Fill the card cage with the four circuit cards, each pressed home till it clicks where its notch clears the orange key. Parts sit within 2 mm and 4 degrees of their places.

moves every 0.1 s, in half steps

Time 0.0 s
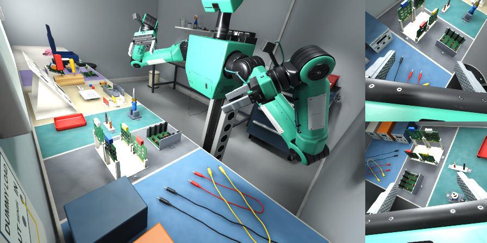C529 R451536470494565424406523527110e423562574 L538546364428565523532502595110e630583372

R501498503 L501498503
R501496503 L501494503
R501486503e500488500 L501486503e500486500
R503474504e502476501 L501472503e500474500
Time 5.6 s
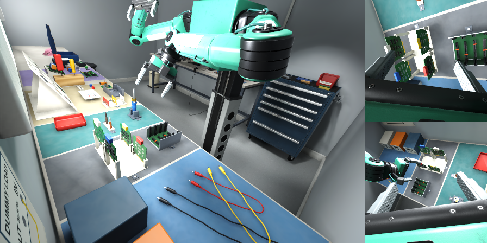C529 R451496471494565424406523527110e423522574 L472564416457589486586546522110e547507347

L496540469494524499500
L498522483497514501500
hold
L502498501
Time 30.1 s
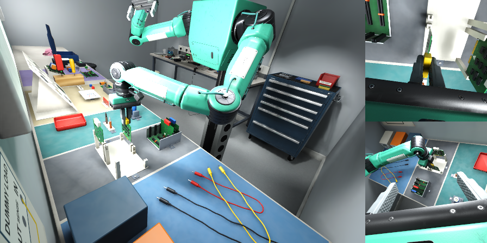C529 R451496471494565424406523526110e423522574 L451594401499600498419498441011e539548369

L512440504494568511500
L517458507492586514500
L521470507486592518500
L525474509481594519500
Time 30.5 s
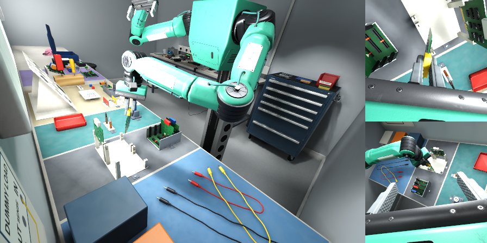C529 R451496471494565424406523526110e423522574 L455586403486599494401486502011e543541362

L527478510478592520500
L530484512474592518500e536466467
L534488513471592512500e529464470
L535490514470592505500e520462475
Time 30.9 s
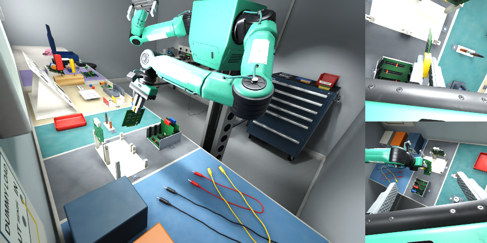C529 R451496471494565424406523526110e423522574 L461583405470595491429485568011e551534355

L537494515471592496500
L539498516472592489500
L541502517476592481500
L542502515479592475500
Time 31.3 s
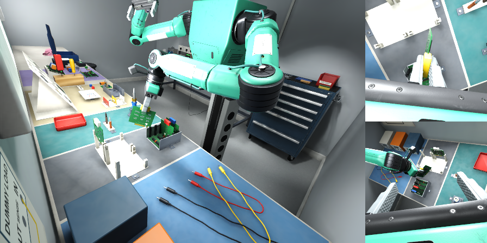C529 R451496471494565424406523527110e423522574 L469583409475596492490506599011e552527351

L543504516486592472500
L545506517489592469500e480466494
L546508516493594471500e482468495
L550510518497588476500e488478498
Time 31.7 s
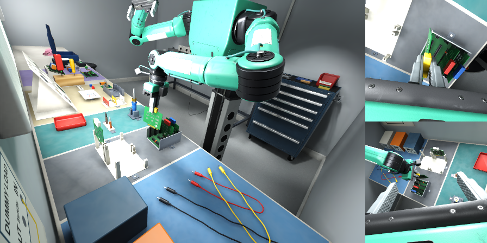C529 R451496471494565424406523527110e423522574 L479585412493600497558507581011e549519349

L552514521501560482500
L552518521501530489500
L538516514501512494500
L521512507
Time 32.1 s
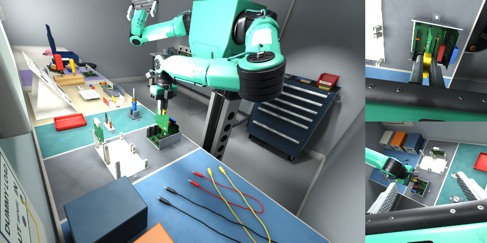C529 R451496471494565424406523526110e423522574 L488588416500600498574501567011e550519349

L510506503
L504502502
hold
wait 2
L502502501
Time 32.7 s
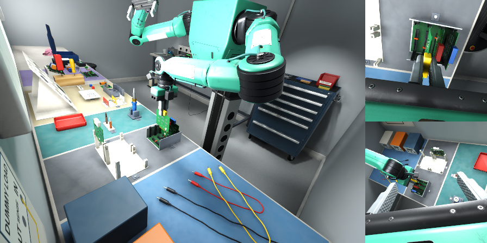C529 R451496471494565424406523527110e423522574 L488589416500600498574501567011e550520349

L502506501
L502512501
L500518500
L500520500
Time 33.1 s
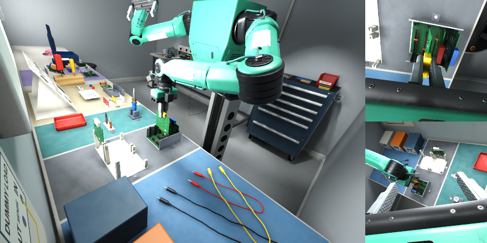C529 R451496471494565424406523527110e423522574 L488592416500600498574501567011e550522350

L502520501
L504526502
L503534499
L503536499
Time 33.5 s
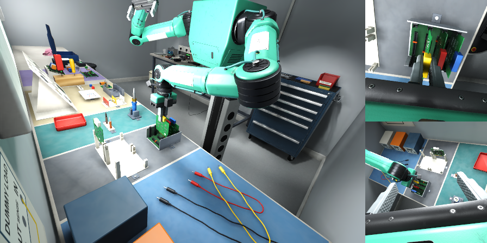C529 R451496471494565424406523527110e423522574 L488598416500600499574501567011e551524351

L503536499
L503536499
L504532497
L504526497
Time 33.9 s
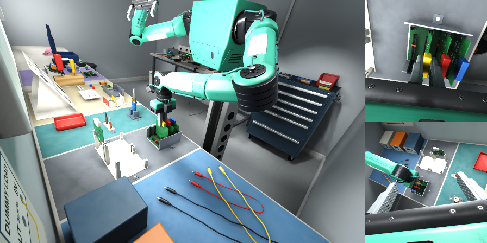C529 R451496471494565424406523527110e423522574 L488604416500600499574501567011e551527352

L504524497500498500500
hold
L504516497
L503506499
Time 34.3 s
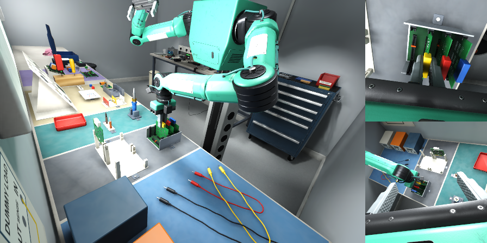C529 R451496471494565424406523526110e423522574 L488605416500600499574501567011e551528352

L503496499
L503494499
hold
hold
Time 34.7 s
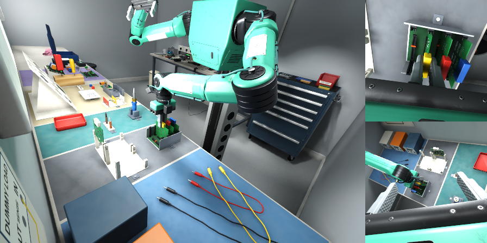C529 R451496471494565424406523527110e423522574 L488605416500600499574500567011e551528352

hold
L502498501500500500500
hold
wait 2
L502498501500500500510
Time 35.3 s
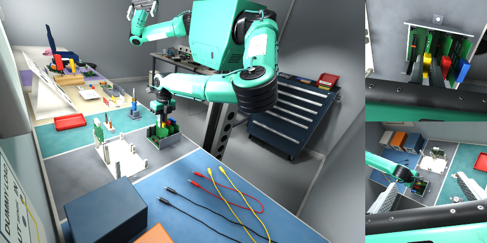C529 R451496471494565424406523526110e423522574 L488605416500600499574501567011e551528352

L502498501500500500508
hold
L503482499
L501460498
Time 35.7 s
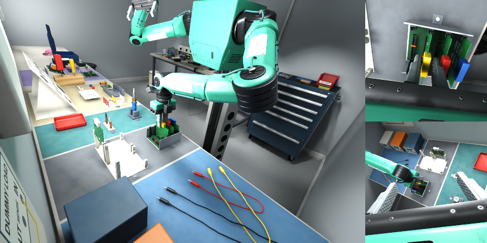C529 R451496471494565424406523527110e423522574 L488604416500600499574500567019e551527352

L490448493499500502500
L477446483498500504515
L449446464498500508500
L422446447498500517500
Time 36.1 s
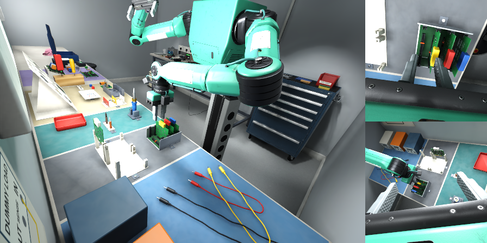C529 R451496471494565424406523527110e423522574 L482592412497600498574504567034e550522350

L405450436500500525500
L398456432505500528500
L397458434516500525500e504482493
L399460439526502519500e495484497
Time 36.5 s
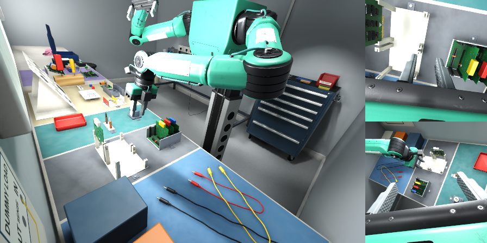C529 R451496471494565424406523527110e423522574 L460583397479598503572513568034e551517348

L402464438531504510500e478496507
L402468438532504504500
L416476448524502502500
L438486460512502502500
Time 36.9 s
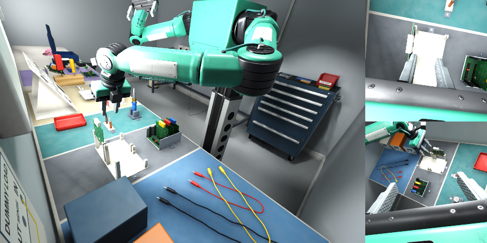C529 R451496470494565424406523527110e423522574 L440576383476594525574501568034e544516350

L461494475
L479498484502500501500
L492500494
hold
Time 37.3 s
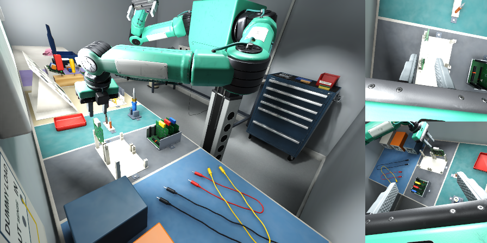C529 R451496471494565424406523526110e423522574 L434576379475593528574500567034e540517352

hold
L498508504
L494518506
L493528510
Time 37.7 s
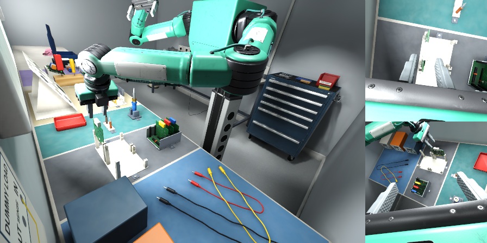C529 R451496471494565424406523527110e423522574 L433578380475593527574500567034e539518353

L490532510
L490534510497500501500
L492534511
L494530511
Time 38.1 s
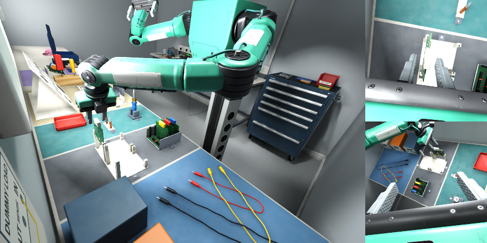C529 R451496471494565424406523527110e423522574 L430586382475593527574501567034e536521356

L496524507
L499514506
L500508504
hold
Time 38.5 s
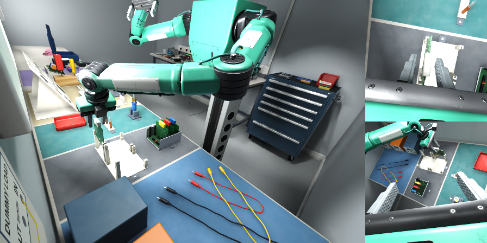C529 R451496471494565424406523527110e423522574 L429590383475593526574501567034e535523357

hold
L503496499500500500466
hold
L502498501
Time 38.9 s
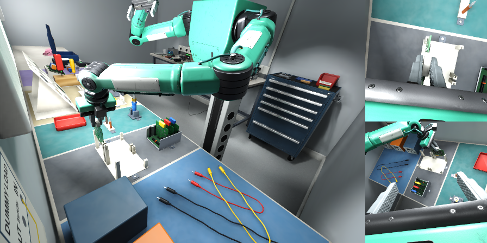C529 R451496471494565424406523526110e423522574 L429590383475593527574501567011e534523357

hold
hold
hold
L502480501
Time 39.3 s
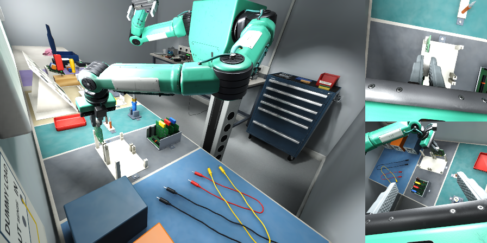C529 R451496471494565424406523527110e423522574 L429590383476593527574500567011e534523357

L504462502
L510454503
L519460510
L546472525
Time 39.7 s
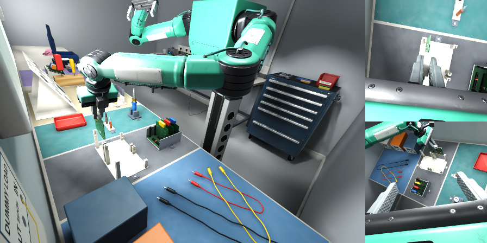C529 R451496471494565424406523526110e423522574 L432581385475593526574501567011e536520355

L573490537
L594502548
L605506554
L610510557e569500478
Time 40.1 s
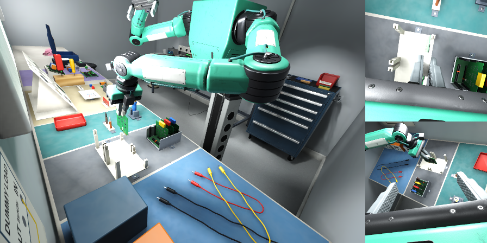C529 R451496471494565424406523526110e423522574 L452582396475593526574501567011e551520349

L609514559e565496480
L606516557e562502486
L602518555
L585516545
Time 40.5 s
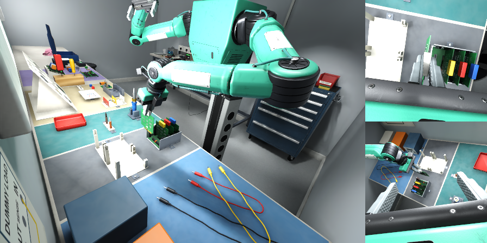C529 R451496471494565424406523526110e423522574 L474586408475593526574501567011e566520346

L562514533
L537512520
L519510510
L511506506
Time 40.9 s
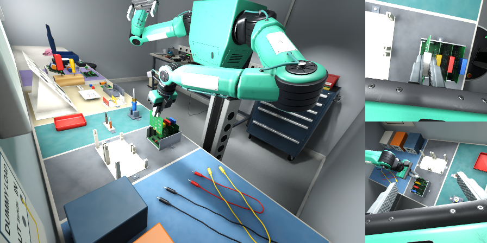C529 R451496471494565424406523527110e423522574 L481588412475593527574501567011e571521345

hold
hold
hold
L502502501
L503506499498500499500
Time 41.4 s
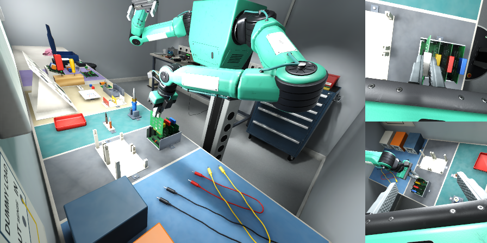C529 R451496471494565424406523526110e423522574 L482589412475593526574501567011e571522346

L503512499
L502518501
L502520501
L502520501
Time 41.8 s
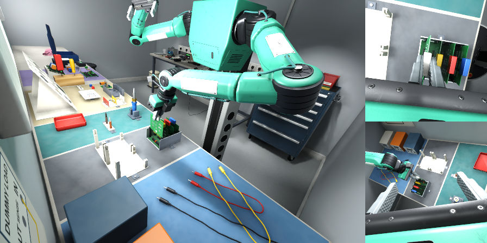C529 R451496471494565424406523527110e423522574 L482593411476593526574501567011e571523346

L502526501
L503532499
L503536499
L503538499
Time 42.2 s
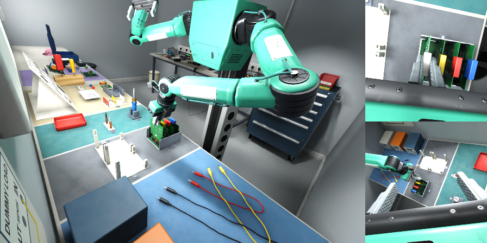C529 R451496471494565424406523526110e423522574 L482600411475593526574501567011e571526347

L502538501e491510504
L500532500
L499524502
L499524502
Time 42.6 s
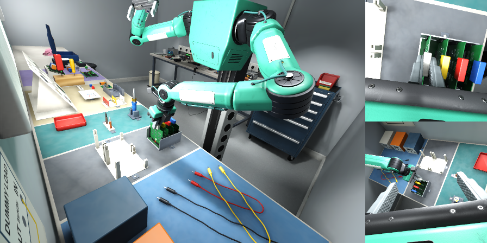C529 R451496471494565424406523526110e423522574 L482604411476593526574501567011e570528348

L499518502
hold
L500508500
L502498501
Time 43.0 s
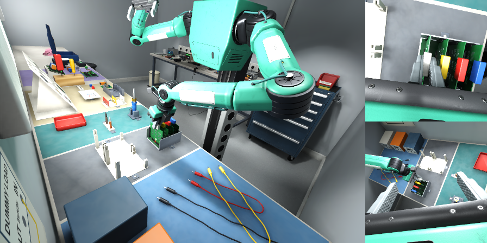C529 R451496471494565424406523527110e423522574 L482604411476593526574501567011e570528348

L502496501
hold
hold
hold
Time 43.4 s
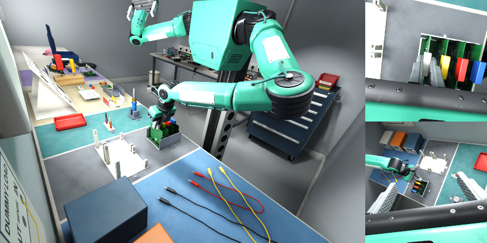C529 R451496471494565424406523527110e423522574 L482604411476593526574501567011e570528348

L502496501500498500510
L502496501500498500508
L502496501
hold
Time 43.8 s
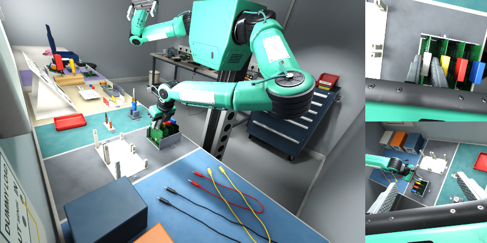C529 R451496471494565424406523527110e423522574 L482604411475593526574500568019e570528348

L502496501
L502482501
L500462500
L499442497497500501500
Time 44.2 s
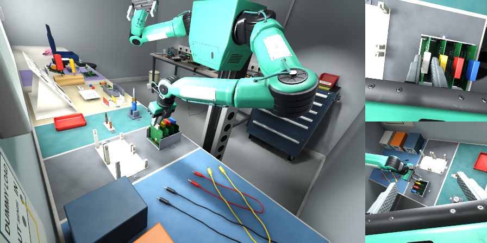C529 R451496471494565424406523527110e423522574 L481598411475593526574501568019e571526347

L494426494495500502540
L482416483487500502540
L472414471481498501529
L473422474483498502500e472460492
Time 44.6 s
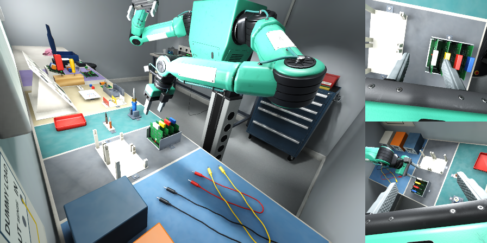C529 R451496471494565424406523527110e423522574 L477580406474595516573509568060e568519345

L482436483487498502500
L491454491
L499470497
hold
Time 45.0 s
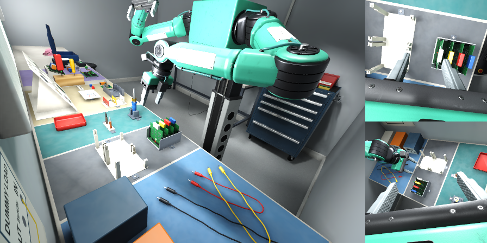C529 R451496471494565424406523526110e423522574 L475572404473596512572512568060e565514344

L502496501
hold
hold
hold
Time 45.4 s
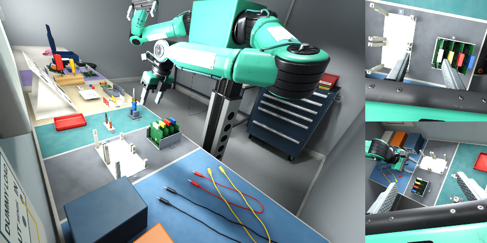C529 R451496471494565424406523527110e423522574 L475572404473596512572512568060e565513344

hold
hold
hold
hold
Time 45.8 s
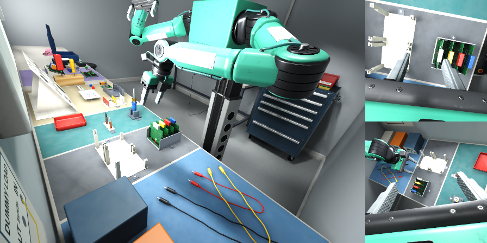C529 R451496471494565424406523527110e423522574 L475572405473596512572512568060e565513344

done
